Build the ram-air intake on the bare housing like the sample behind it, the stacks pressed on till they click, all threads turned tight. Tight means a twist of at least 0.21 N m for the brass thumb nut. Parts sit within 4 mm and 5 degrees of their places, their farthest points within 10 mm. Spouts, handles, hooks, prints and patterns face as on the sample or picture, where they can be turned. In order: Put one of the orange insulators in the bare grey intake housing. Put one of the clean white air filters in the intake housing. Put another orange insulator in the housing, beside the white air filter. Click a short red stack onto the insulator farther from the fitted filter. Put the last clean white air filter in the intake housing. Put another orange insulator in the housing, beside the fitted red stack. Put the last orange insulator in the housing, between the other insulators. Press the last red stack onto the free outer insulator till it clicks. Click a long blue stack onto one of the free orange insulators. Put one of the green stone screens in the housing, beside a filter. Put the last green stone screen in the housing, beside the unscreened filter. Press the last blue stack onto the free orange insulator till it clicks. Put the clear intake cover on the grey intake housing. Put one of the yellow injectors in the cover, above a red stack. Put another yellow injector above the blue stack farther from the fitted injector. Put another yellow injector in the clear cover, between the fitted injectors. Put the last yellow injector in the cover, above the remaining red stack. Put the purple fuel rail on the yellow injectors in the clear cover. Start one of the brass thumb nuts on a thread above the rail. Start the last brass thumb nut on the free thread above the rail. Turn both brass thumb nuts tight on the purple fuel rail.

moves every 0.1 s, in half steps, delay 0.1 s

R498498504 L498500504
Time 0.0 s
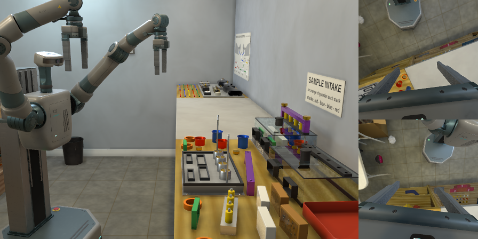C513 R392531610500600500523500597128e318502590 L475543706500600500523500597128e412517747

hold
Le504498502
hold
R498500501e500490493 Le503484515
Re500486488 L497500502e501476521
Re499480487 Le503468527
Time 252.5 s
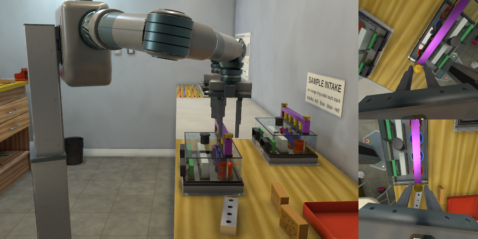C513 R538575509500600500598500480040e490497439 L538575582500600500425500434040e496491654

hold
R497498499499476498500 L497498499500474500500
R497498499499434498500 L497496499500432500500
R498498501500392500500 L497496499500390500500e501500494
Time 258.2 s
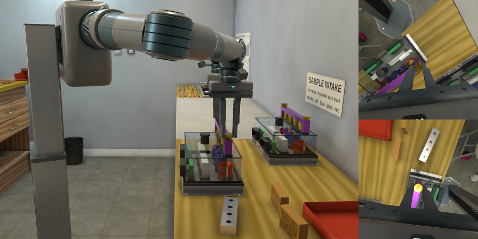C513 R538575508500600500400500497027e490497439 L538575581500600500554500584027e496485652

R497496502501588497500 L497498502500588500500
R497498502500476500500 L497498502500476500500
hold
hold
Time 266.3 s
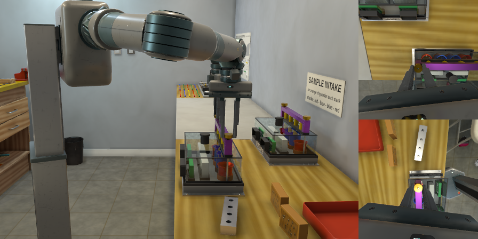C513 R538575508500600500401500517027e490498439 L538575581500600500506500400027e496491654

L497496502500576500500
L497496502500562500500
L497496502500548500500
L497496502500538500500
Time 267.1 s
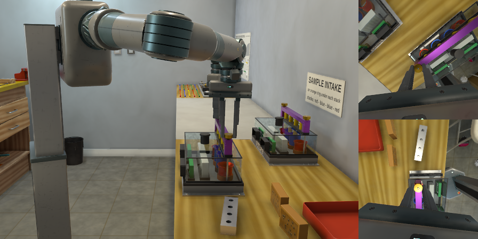C513 R538575508500600500401500517027e490498439 L538575581500600500448500414027e496492654

L497496502500510500500
L497496502500510500500
hold
hold
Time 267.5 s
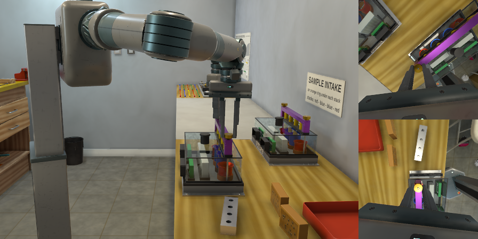C513 R538575508500600500401500517027e490498439 L538575581500600500446500416027e496492654

hold
hold
R497498502500508500500
R497498502500514500500
R497498502500514500500
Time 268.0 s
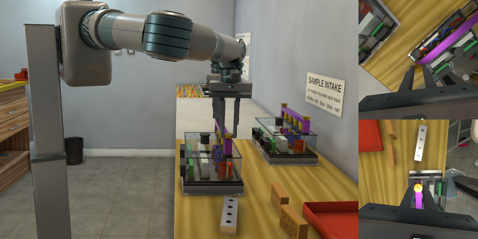C513 R538575508500600500402500519027e490498439 L538575581500600500445500417027e496492654

hold
hold
hold
hold
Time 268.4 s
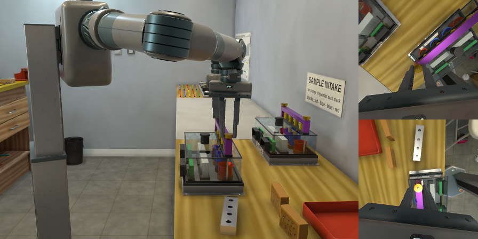C513 R538575508500600500403500524027e490498439 L538575581500600500444500417027e496492654

R497498502500548500500
R497498502500594500500
R497498502500630500500
R495498503500644500500
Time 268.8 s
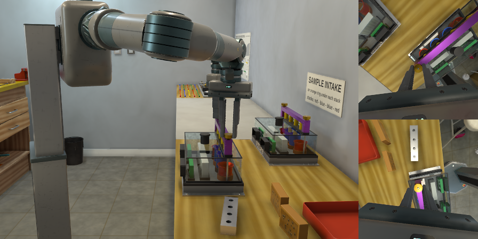C513 R538575508500600500409500542027e490498439 L538575581500600500444500417027e496492654

R495498503500650500500
R495498503500652500500
R498498504500654500500
R498498504500654500500
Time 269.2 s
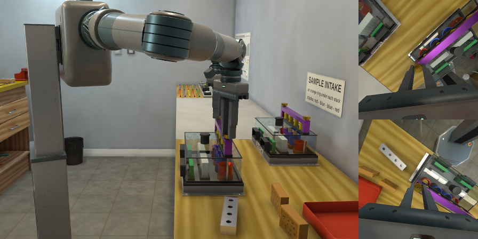C513 R538575508500600500468500595027e490498439 L538575581500600500444500417027e496492654

R498498504499654498500
R498498504500654500500
R498498504500654500500
R498498504500654500500
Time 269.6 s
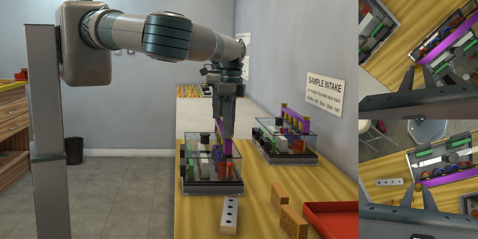C513 R538575509500600500549500587027e490498439 L538575581500600500444500417027e496492654

R499498503500654500500
R499498503500654500500
R499498503500636500500
R499498503500592500500
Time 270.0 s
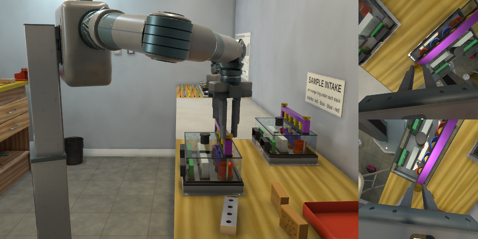C513 R538575509500600500598500521027e490498439 L538575581500600500444500417027e496492654

hold
R499498503500520500500
hold
hold
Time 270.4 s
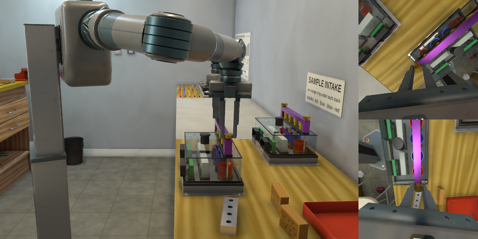C513 R538575509500600500598500481027e490498439 L538575581500600500444500417027e496492654

hold
hold
R497498502
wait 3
R497498502500500500513
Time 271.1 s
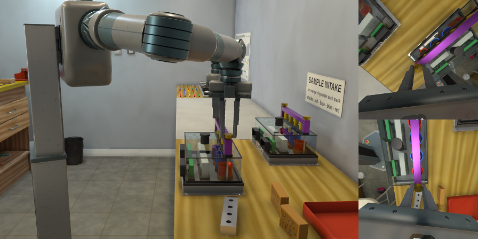C513 R538575509500600500598500480027e490498439 L538575581500600500444500417027e496492654

hold
hold
hold
R497496499500490500500
R498496501500452500500
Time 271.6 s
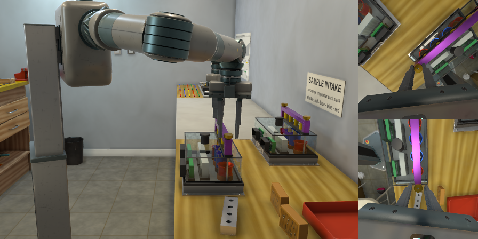C513 R538575509500600500598500480040e490498439 L538575581500600500444500417027e496492654

R498496501500410500500
R498496501500376500500
R497496502499358498500
R496496500499350498500
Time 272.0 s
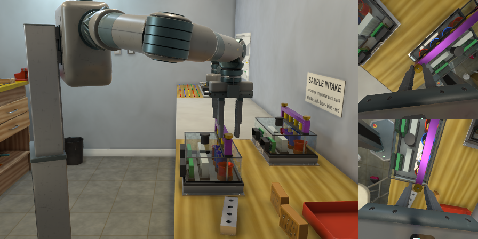C513 R538575509500600500598500518040e490498439 L538575581500600500444500417027e496492654

R496496500499346498500
R497498499500344500500
R497498502500344500500
R497498502498344501500
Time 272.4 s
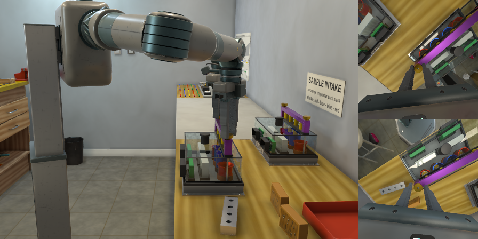C513 R538575509500600500553500585040e490498439 L538575581500600500444500417027e496492654

R497498502500344500500
R497498502500344500500
R498498501500344500500
R497496499499344498500
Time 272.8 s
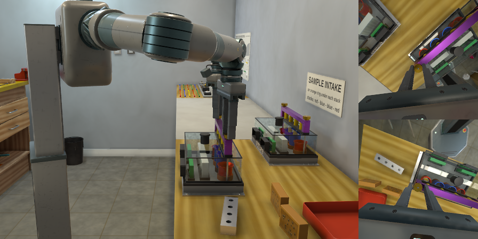C513 R538575509500600500471500596040e490498439 L538575581500600500444500417027e496492654

R496496500499344498500
R496496500499344498500
R497498502500344500500
R497498502500344500500
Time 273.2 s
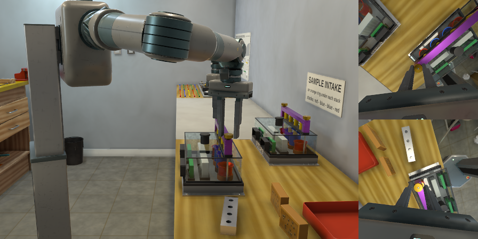C513 R538575509500600500408500540040e490498439 L538575581500600500444500417027e496492654

R497498502500344500500
R497498502499344498500
R498498501499344498500
R498498501500344500500
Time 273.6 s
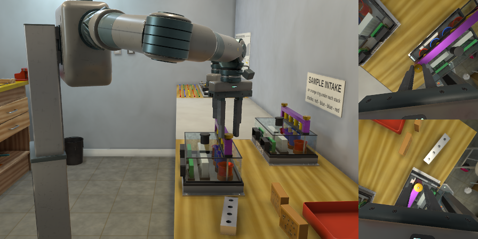C513 R538575509500600500410500457040e490498439 L538575581500600500444500417027e496492654

R498496501500350500500
R497496502500388500500
R497496502500434500500
hold
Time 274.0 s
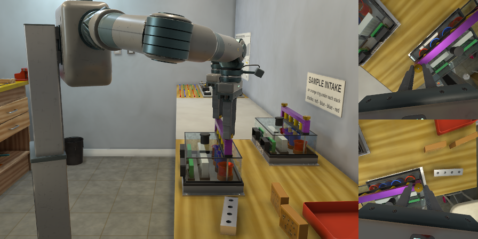C513 R538575509500600500468500405040e490499439 L538575581500600500444500417027e496492654

hold
hold
hold
R497498499499500498460
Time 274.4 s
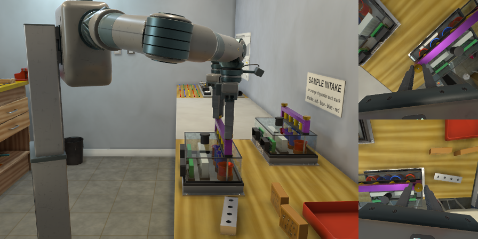C513 R538575509500600500480500402040e490499439 L538575581500600500444500417027e496492654

R496498498499506498500
R496498498499544498500
R496498500500586500500
R497498502502618499500
R496498500500634500500
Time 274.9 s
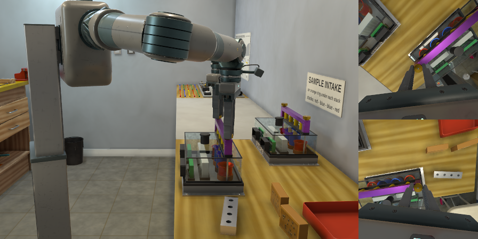C513 R538575508500600500462500407028e490498439 L538575581500600500444500417027e496492654

R497498502500640500500
R497498502500642500500
R497498502500642500500
R497498502500642500500
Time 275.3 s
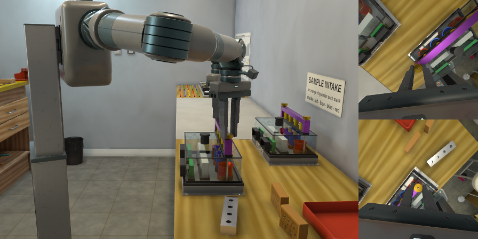C513 R538575508500600500409500458028e490499439 L538575581500600500444500417027e496492654

R497498502500644500500
R498498501502644499500
R498498501502644499500
R498498501502642499500
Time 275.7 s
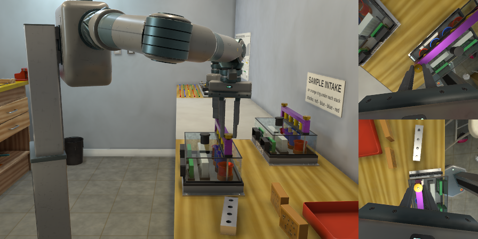C513 R538575508500600500406500534028e490499439 L538575581500600500444500417027e496492654

R498498501500642500500
R498498501500642500500
R498498501500644500500e507498503
R498498501500642500500
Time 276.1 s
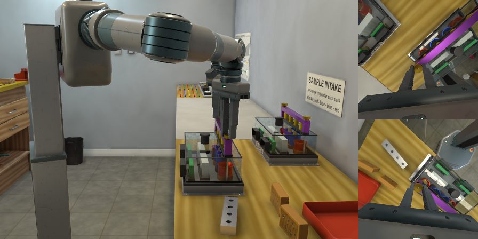C513 R538575508500600500457500590028e490499439 L538575581500600500444500417027e496492654

R498498501502636499500
R498498501502628499500
R498498501500612500500
R498498501500596500500
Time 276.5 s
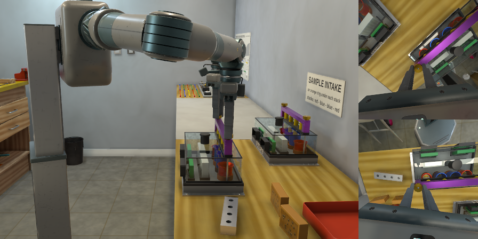C513 R538575509500600500539500592028e490498439 L538575581500600500444500417027e496492654

R498498501499578498500
R498498501499562498500
R497498499499548498500
R497498499500538500500
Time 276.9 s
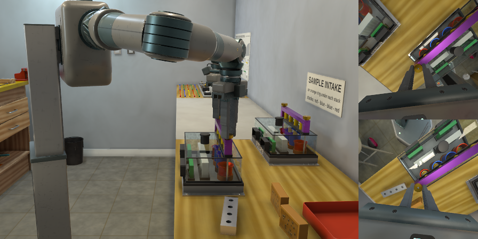C513 R538575509500600500571500571027e490498439 L538575581500600500444500417027e496492654

R497498499500530500500
R497498499500524500500
hold
hold
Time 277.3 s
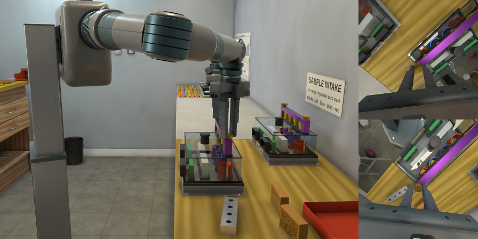C513 R538575509500600500582500557027e490498439 L538575581500600500444500417027e496492654

hold
hold
hold
R497498499499510498500
R497498499499518498500
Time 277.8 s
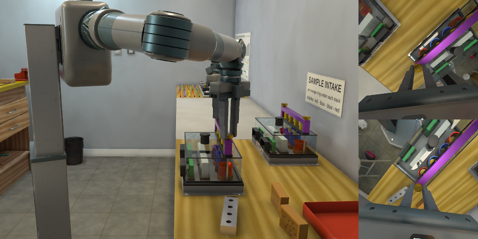C513 R538575509500600500584500555027e490498439 L538575581500600500444500417027e496492654

R497498499499524498500
R497498499499526498500
hold
hold
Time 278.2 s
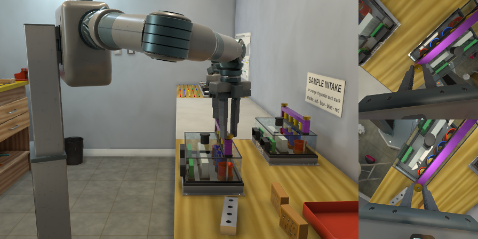C513 R538575509500600500588500547027e490498439 L538575581500600500444500417027e496492654

hold
hold
hold
R497498499500504500514 L497498502500502500515
hold
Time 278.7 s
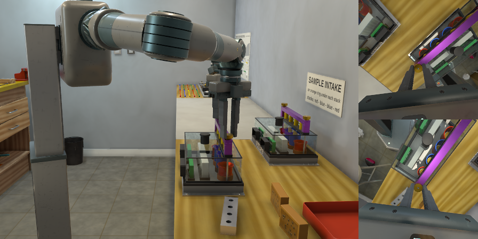C513 R538575509500600500590500544028e490498439 L538575581500600500444500417027e496492654

hold
hold
L497498499
hold
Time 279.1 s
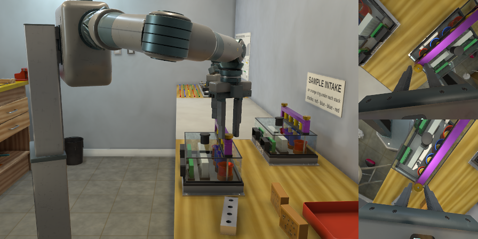C513 R538575508500600500591500542042e490498439 L538575581500600500443500418042e496492654

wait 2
R497482502500500500540 L497482502500500500540
R496462500500500500540 L495462503500500500540
R494428494499500498540 L494426509499500498540
R490402480499500498526 L488402522
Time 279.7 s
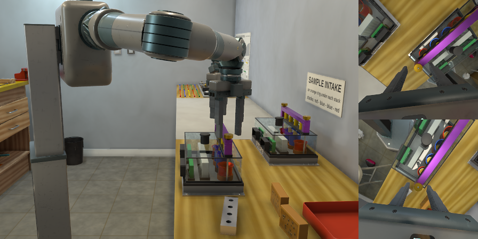C513 R538574508500600500591500542074e490497439 L538573581500600500443500418082e496491654

R476402444 L476402558e487438561
R462420408500500500500 L462422596e478448592
R452446381 L450448622e469460615
R452466377 L446466627
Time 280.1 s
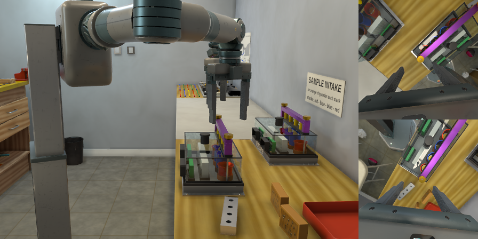C513 R535560501501600500591500542100e482486435 L536560588501600500443500418100e494482663

R459478396 L455480607501500502500
R471488421 L468490580
R484494453 L483496547
R492498477
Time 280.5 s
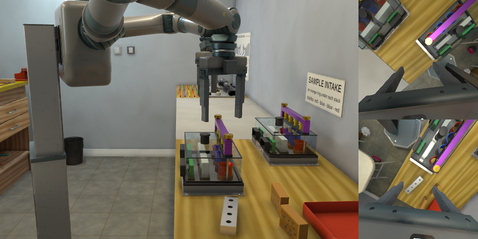C513 R528555484501600500591499542100e465466431 L529555606501600500443500418100e488478681

hold
hold
hold
hold
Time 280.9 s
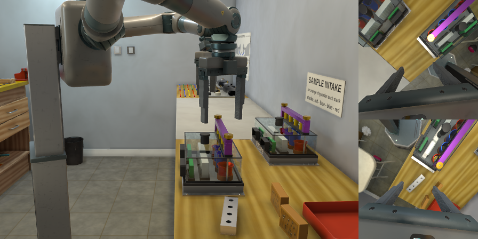C513 R528556481500600500591500542100e462464431 L528555609500600500443500418100e487478683

R496496500
hold
hold
hold
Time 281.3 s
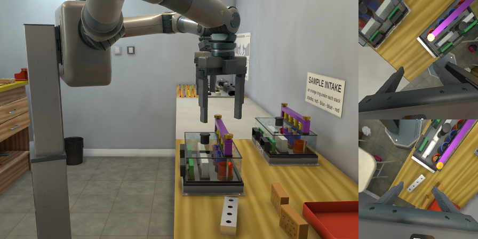C513 R528555481500600500591500542100e462464431 L528555609500600500443500418100e487478683

hold
hold
hold
hold
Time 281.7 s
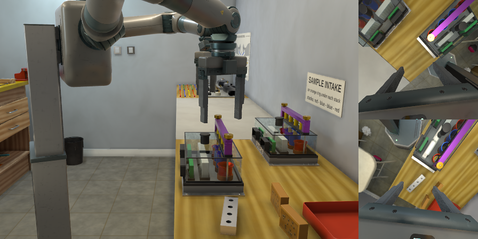C513 R528555481500600500591500542100e462464431 L528555609500600500443500418100e487478683

hold
hold
hold
hold
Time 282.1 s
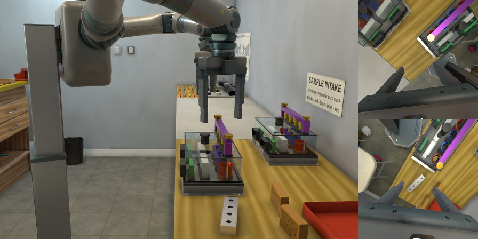C513 R528555481500600500591500542100e462464431 L528555609500600500443500418100e487478683

done
